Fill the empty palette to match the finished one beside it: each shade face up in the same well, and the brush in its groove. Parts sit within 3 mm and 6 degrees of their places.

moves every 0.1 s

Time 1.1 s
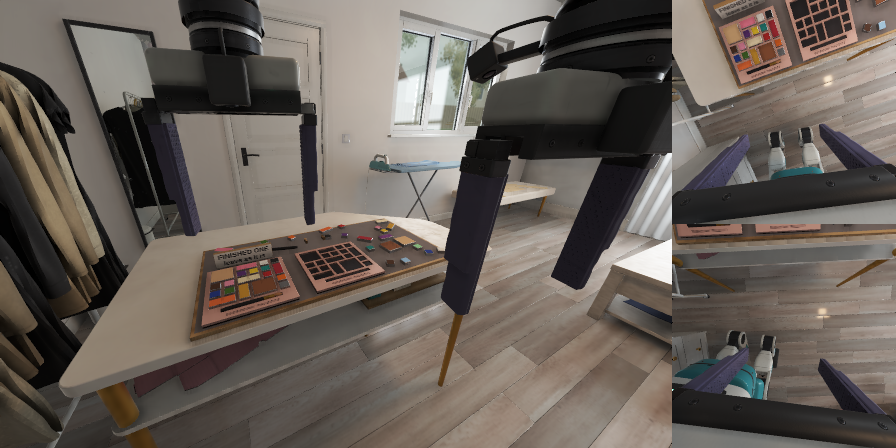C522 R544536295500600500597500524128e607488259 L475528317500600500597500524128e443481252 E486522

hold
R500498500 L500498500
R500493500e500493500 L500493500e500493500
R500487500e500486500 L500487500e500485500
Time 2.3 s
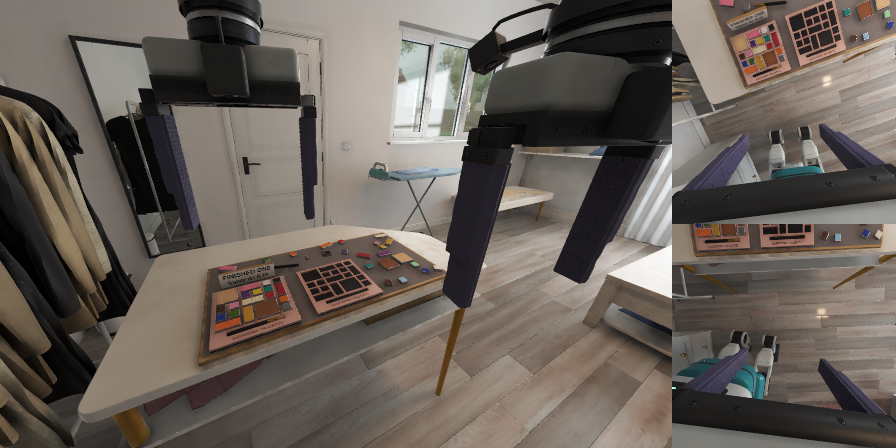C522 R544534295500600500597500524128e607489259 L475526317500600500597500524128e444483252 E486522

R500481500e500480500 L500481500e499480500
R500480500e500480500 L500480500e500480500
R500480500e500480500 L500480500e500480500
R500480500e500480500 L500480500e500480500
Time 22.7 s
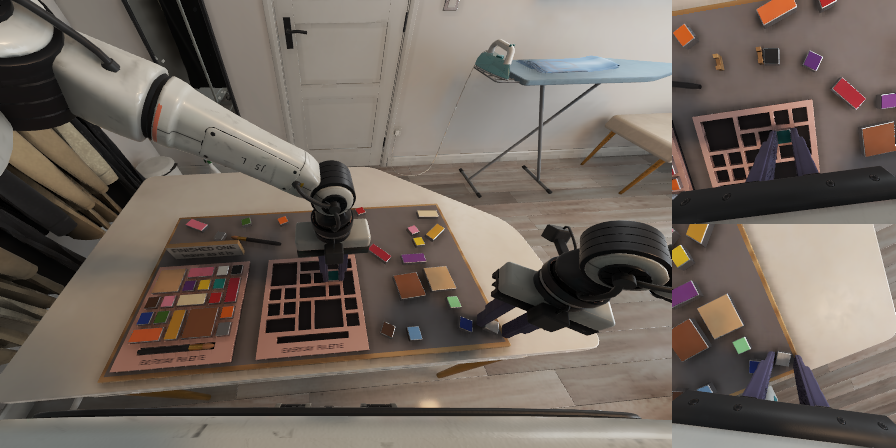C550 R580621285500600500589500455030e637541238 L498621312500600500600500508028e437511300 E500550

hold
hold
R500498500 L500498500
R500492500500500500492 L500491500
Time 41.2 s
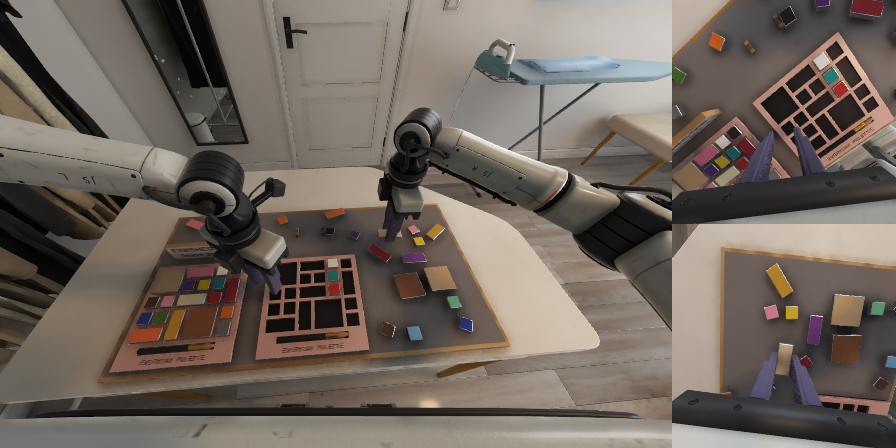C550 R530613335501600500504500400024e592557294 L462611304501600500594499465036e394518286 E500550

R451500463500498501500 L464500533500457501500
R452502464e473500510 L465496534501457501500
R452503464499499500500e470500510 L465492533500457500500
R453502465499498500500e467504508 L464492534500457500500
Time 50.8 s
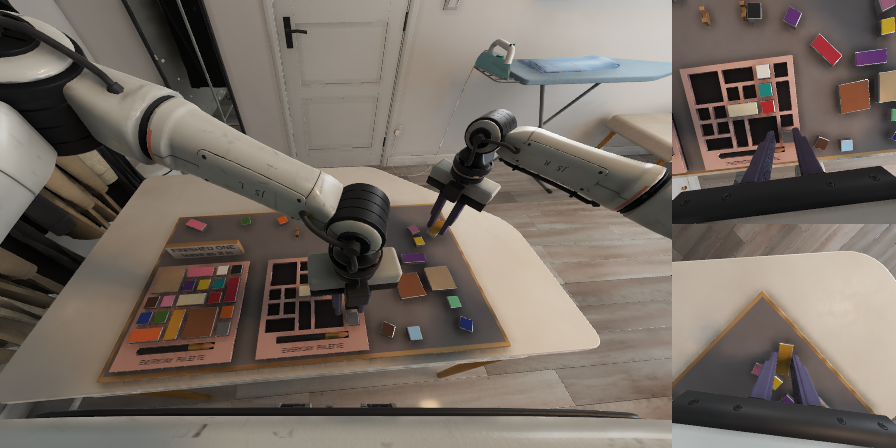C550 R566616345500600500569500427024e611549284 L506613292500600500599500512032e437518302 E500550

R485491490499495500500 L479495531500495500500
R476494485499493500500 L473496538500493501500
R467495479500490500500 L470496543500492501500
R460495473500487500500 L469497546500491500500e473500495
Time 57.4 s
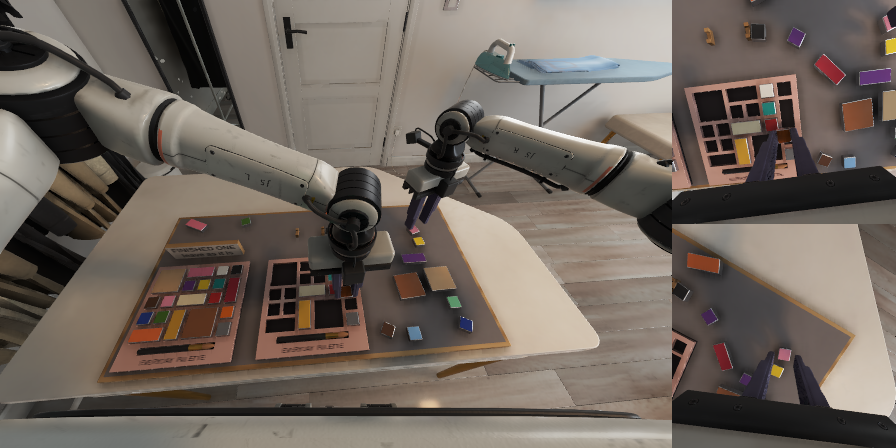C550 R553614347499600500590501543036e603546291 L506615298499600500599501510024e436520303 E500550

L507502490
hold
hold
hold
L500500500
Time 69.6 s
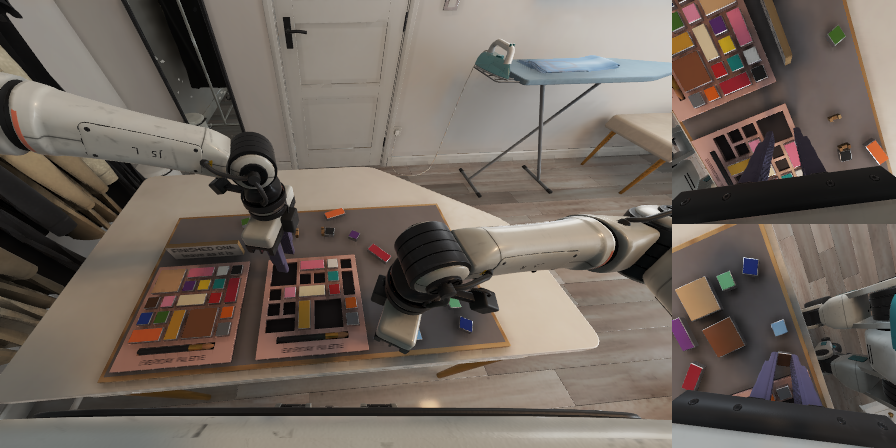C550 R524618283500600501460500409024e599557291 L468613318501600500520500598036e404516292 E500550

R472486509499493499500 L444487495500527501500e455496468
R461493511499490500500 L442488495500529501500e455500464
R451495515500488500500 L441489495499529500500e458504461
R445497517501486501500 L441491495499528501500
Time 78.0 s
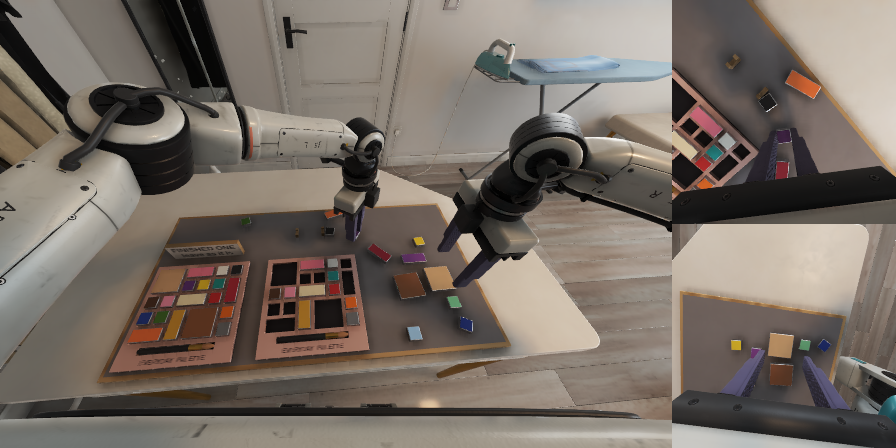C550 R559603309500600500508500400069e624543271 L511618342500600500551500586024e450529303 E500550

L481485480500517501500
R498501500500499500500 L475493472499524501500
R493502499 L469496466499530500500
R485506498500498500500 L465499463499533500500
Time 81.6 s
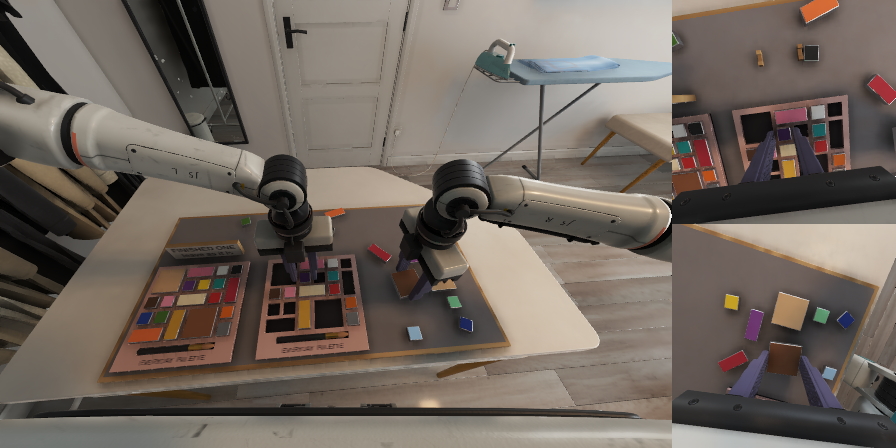C550 R538615305500600500527500404057e610551284 L482617311500600500600500510032e414520298 E500550

R470493491500472500500e478495519 L485485508500488500504
R463496488500465500500 L477490514500480500500
R458497486500461500500 L475494524500473500500
R455499485500458500500 L479495536500467500500
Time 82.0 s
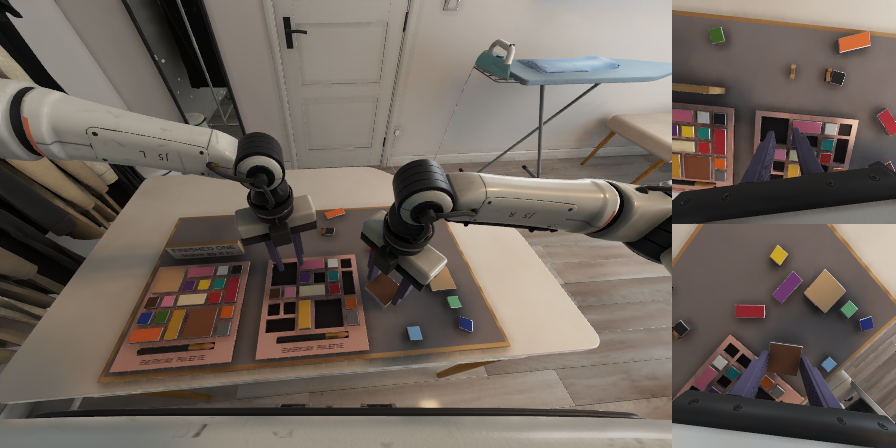C550 R523613300500600500570500429057e598549294 L473612317500600500593500537036e407518294 E500550

R455501485500458500500 L495497544500463500500e509499504
R456502485500459501500 L519499544500460500500
R461503487500463501500 L536500539500459500500
R468503489500469501500 L544503532501461500500
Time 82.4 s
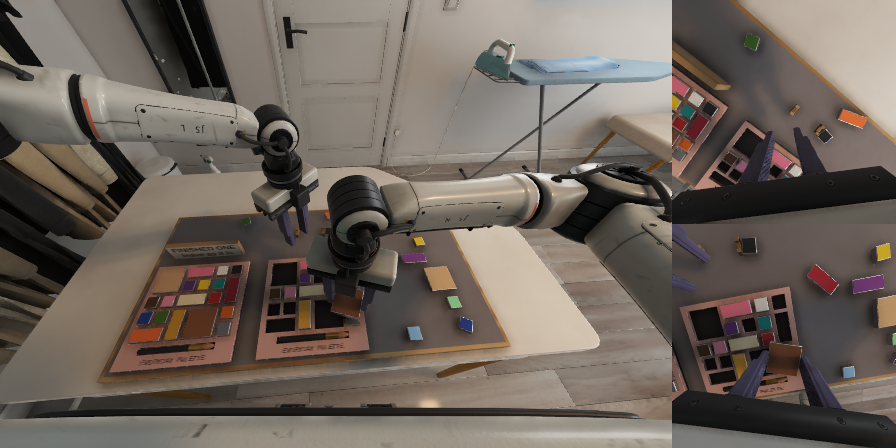C550 R504614294500600500598500482057e579550301 L479611335500600499556501583036e417520299 E500550

R475503491500477501500 L543505525501465500500
R483503494500485500500 L538505519501470500500
R491502497500492500500 L529505514501478500500
L520505508501485500500
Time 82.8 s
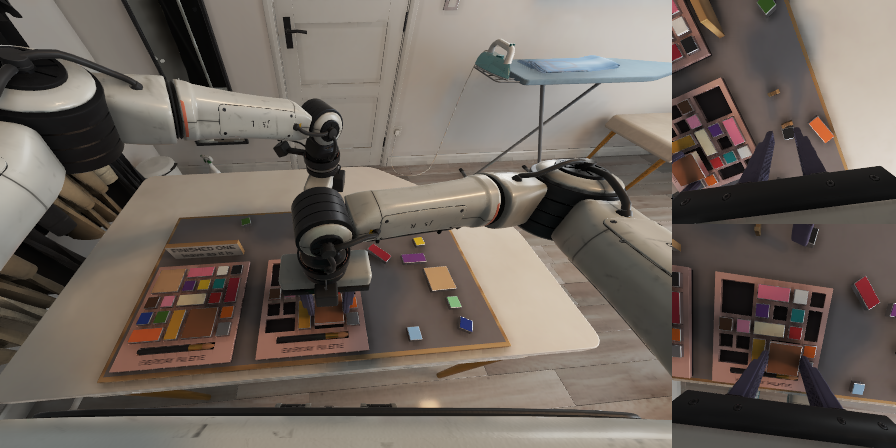C550 R496615291501600500600499508057e570550303 L494613344500600499513501599036e436524303 E500550

R499500500500499501500 L512504505501492500500
L505502502
hold
L500500500501500499500
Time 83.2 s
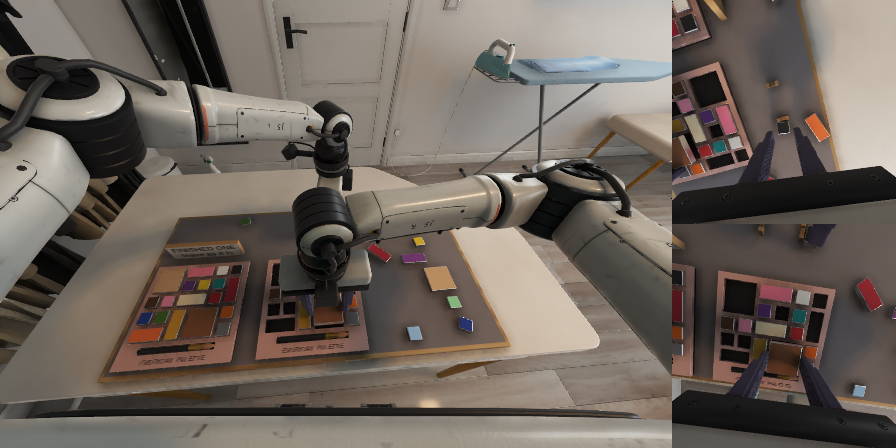C550 R496615291500600500600500509057e570550302 L497614346500600499506501600036e439525303 E500550

hold
hold
hold
hold
R501503499 L500506500
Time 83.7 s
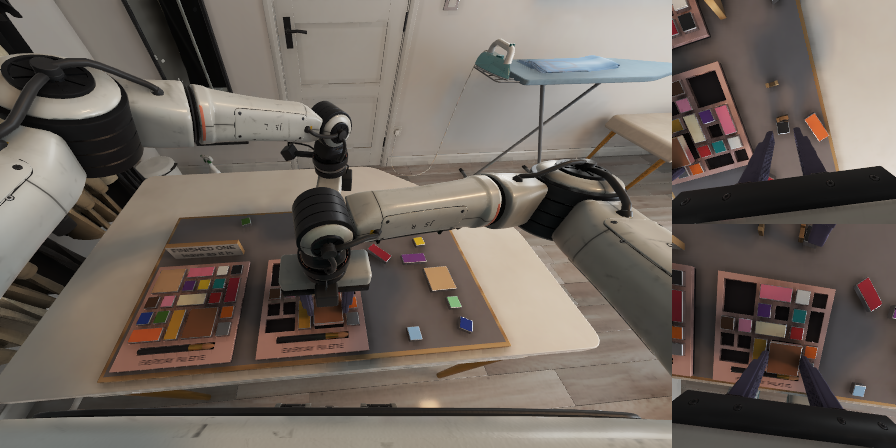C550 R496615291500600500600500509057e570550302 L497614346500600500506500600036e439525303 E500550

R501506499 L500513499
R500507499 L500515499
R500506500 L500513500
R500505500 L500510500
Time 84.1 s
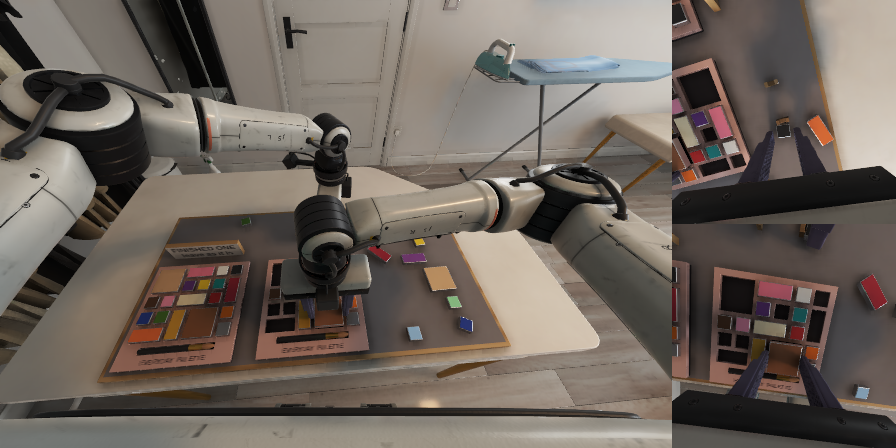C550 R496618291500600500600500509057e571551302 L497620345500600500506500600036e439528304 E500550

R500504501 L500506500
L500503501
R500500500
L500500500
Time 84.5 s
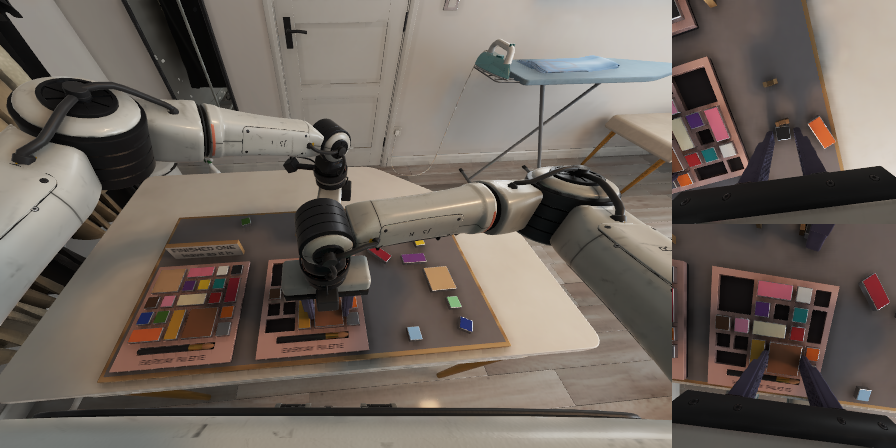C550 R496619291500600500600500509057e571552302 L497622345500600500506500600036e440530304 E500550

hold
R500500500500500500510 L500500500500500500482
R500500500500500500508 L500500500
hold
hold
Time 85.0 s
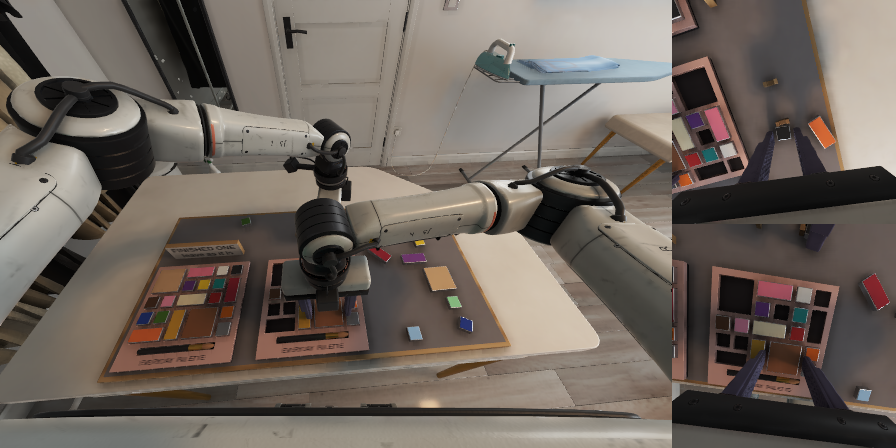C550 R496619291500600500600500509065e571552302 L497622345500600500506500600033e440529304 E500550

hold
hold
hold
R500497500 L500500500500500500493
R501493500 L500498500
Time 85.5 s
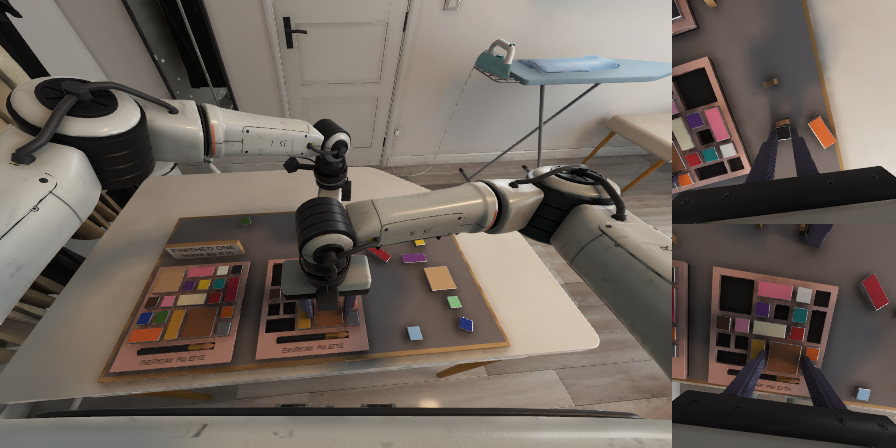C550 R496618291500600500600500509065e571551302 L497622345500600500506500600024e440529304 E500550

R505488499500501500500 L500490500
R512485499500503499471 L501482499
R523488498500505499500 L502484496
R532492497500506500500 L504490491500498501500e501488498
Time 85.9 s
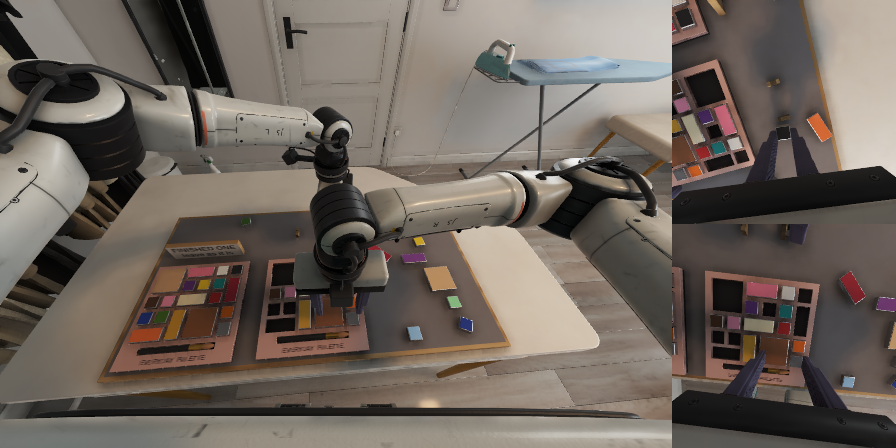C550 R504613290500600500600500503058e576549302 L498616344500600500506500600024e439526304 E500550

R542495497500508500500 L507494483500497500500
R550496496499509500500 L511496475499496500500
R555497495499510500500 L513498468499495500500
R558498495500511499500 L516500464500494500500
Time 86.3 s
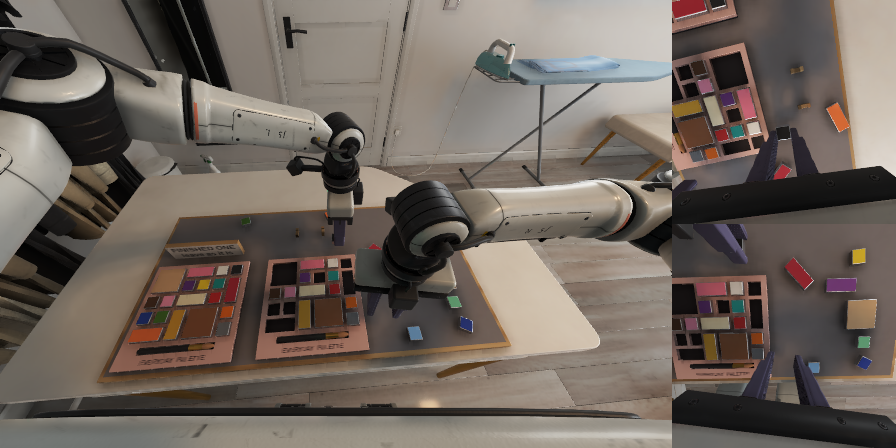C550 R526611288499600500599501489036e598547294 L503614332500600500499500600024e439521303 E500550

R559500495500511499500 L515501466500494500500
R558502495499511499500 L512503471499495500500
R556503495499511499500 L508503481499497500500
R553504496500510499500 L504503488499498500500
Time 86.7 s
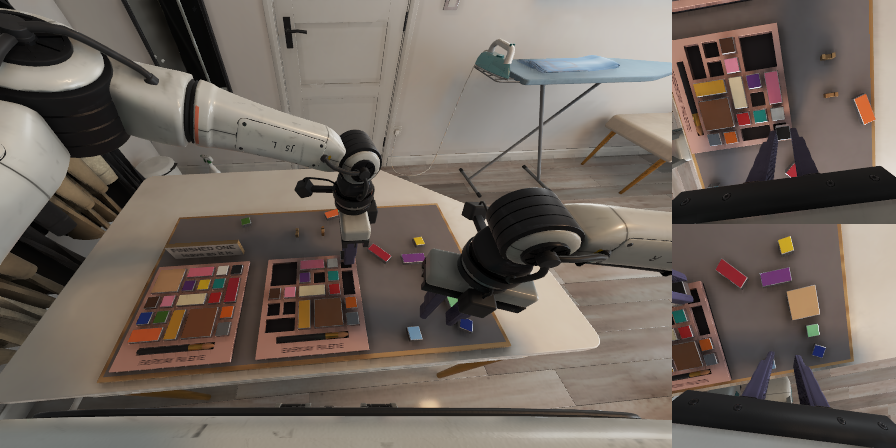C550 R551612286499600500596501473036e622545273 L507615322500600500492500600024e441519302 E500550

R545505497500509499500 L502502494
R537505497500507499500
R526504498500505499500
R516503498500503499500
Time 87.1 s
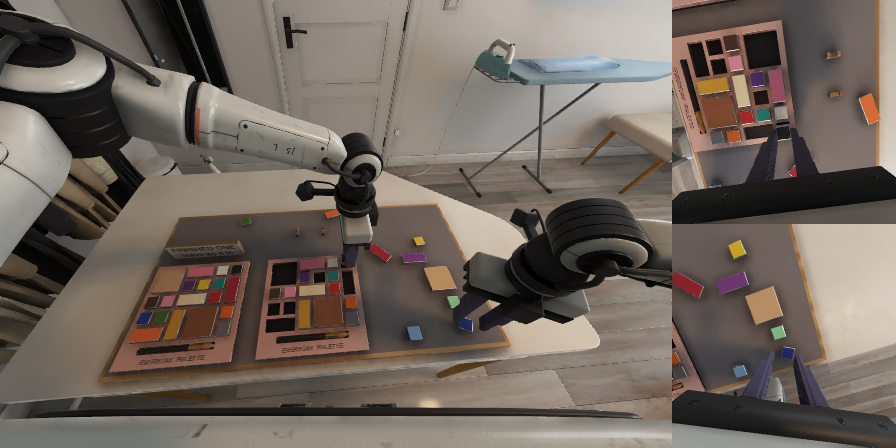C550 R565613285500600500593500463036e633542254 L508616321500600499492501600024e441519302 E500550

R508502499
hold
L500500500501500500500
hold
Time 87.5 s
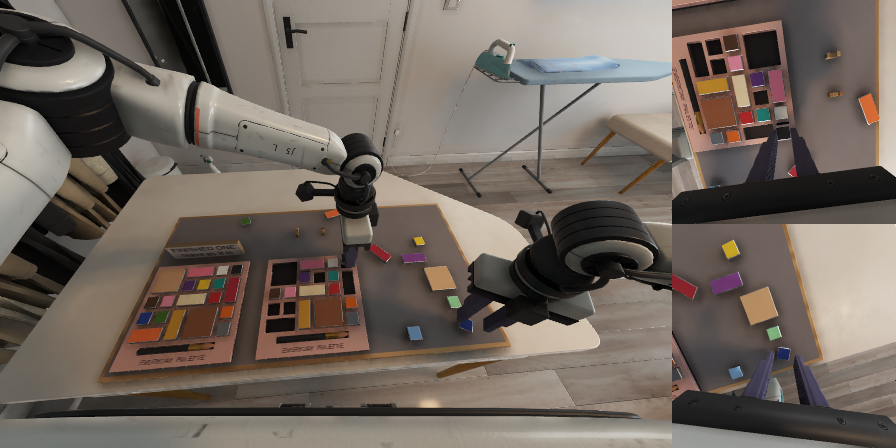C550 R566614285500600500593500463036e634542252 L508616321500600500492500600024e441519302 E500550

hold
hold
hold
R500507501500501500500 L500503500
R500514501 L500507500
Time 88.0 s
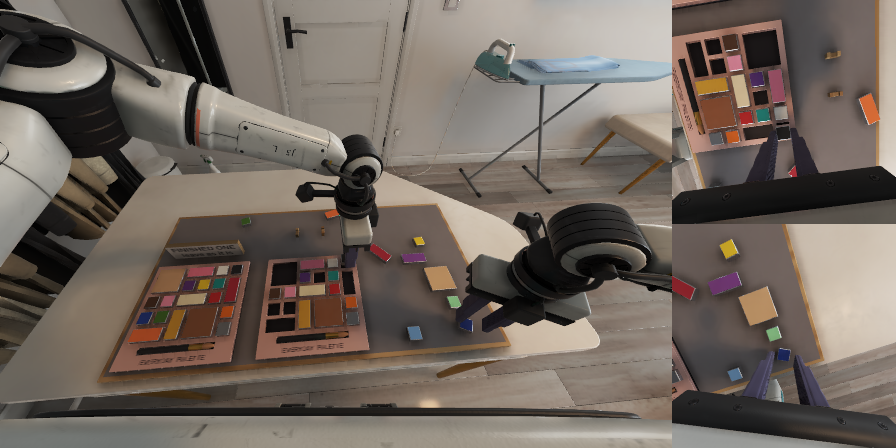C550 R566616285500600500593500462036e634542252 L508617321500600500492500600024e441519302 E500550

R500515501 L500508500
R500513500 L500506500
R499510500 L500506500
R500506500 L500507500
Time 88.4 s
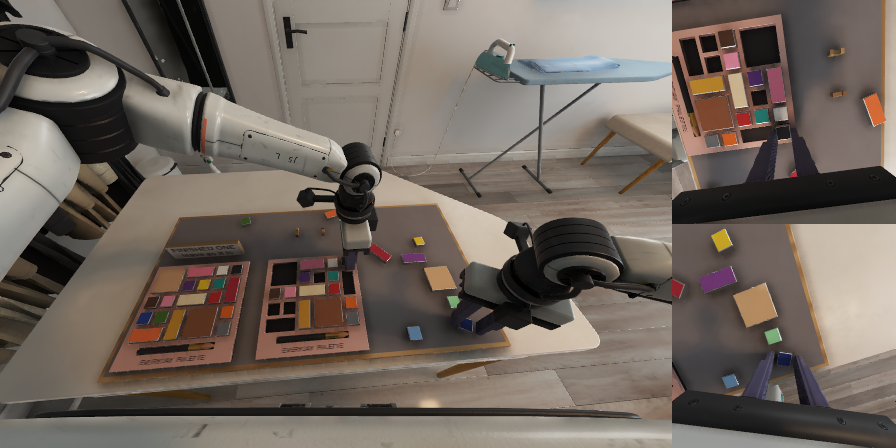C550 R566621286500600500593500462036e633544253 L508619321500600500492500600024e442520303 E500550

R500503500 L500505500
hold
R500500500
hold
R500500500500500500482 L500500500500500500510
L500500500500500500508
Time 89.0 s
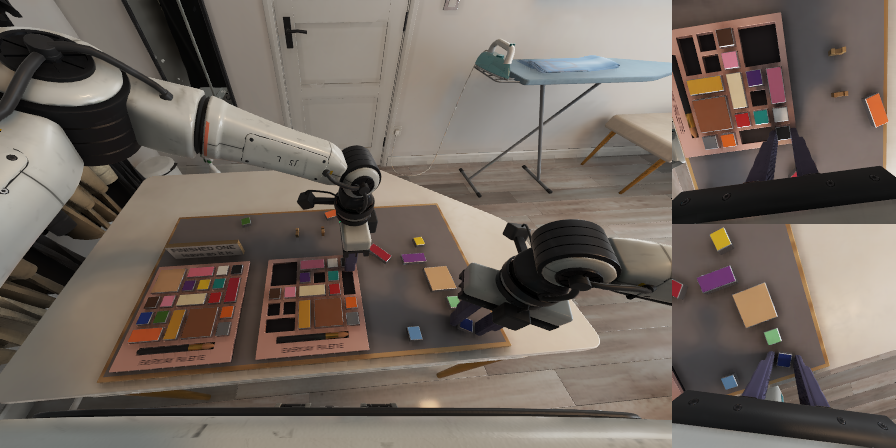C550 R566622286500600500593500462036e633544253 L508620321500600500492500600024e442521303 E500550

R500500500
hold
hold
hold
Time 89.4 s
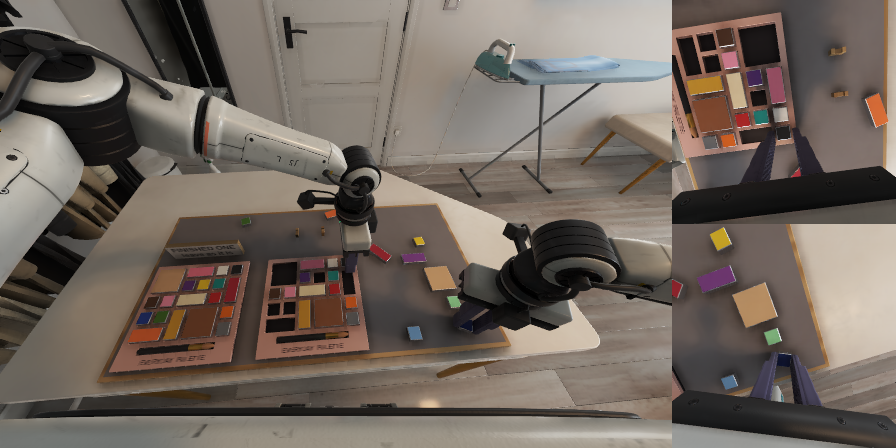C550 R566622286500600500593500462024e633544253 L508620321500600500492500600032e442521303 E500550

R499498500500500500493 L500499500
R495488500500500500504 L500494500
R488479501500498500500e496494513 L499489500
R477482502500497500500e489497527 L494491499
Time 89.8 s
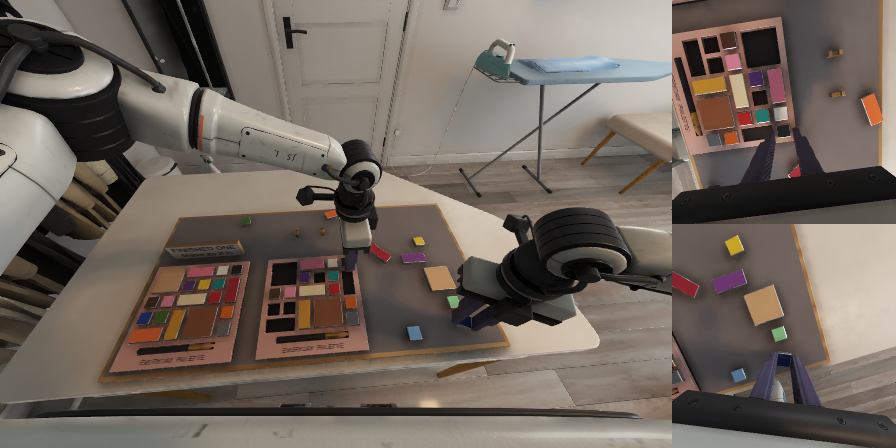C550 R562616286500600501593500464024e632543256 L507617321500600500492500600032e441520303 E500550

R466491502499495500500 L488495499500500500504
R456496504499494500500 L478494499e481489497
R448496505500493500500 L468492498
R443496504500492501500 L458490497
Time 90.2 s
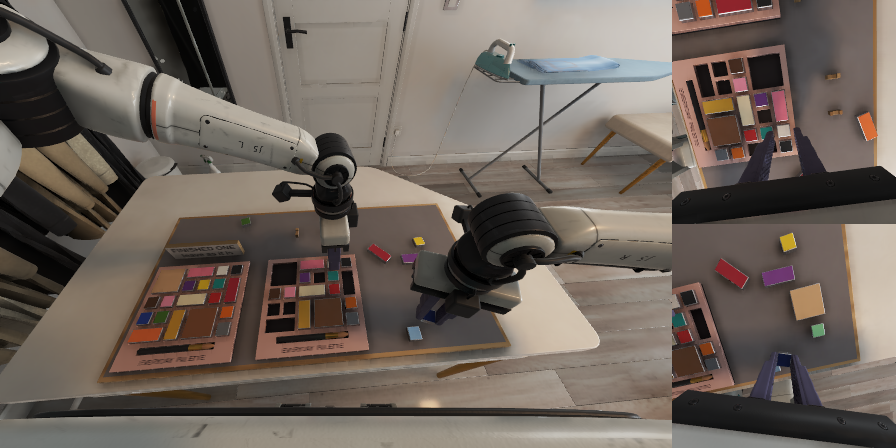C550 R542614287501600500596499473024e619546277 L496614320500600501492499600036e433515301 E500550

R440497504500492501500 L451489496
R439498504501492501500 L446488496
R439499504501492501500 L443488495
R439500504500491501500 L442489495e449492475
